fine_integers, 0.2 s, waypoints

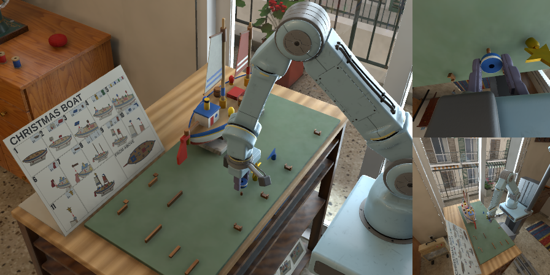R 454 97 61, 1 0 -100, -2 -100 0, 31. Base. Camera -31 942 1054, 44 -62 -65, -82 -57 0
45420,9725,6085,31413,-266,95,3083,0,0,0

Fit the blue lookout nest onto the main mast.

49810,5706,16273,31366,-93,-24,1987,-4,70,0
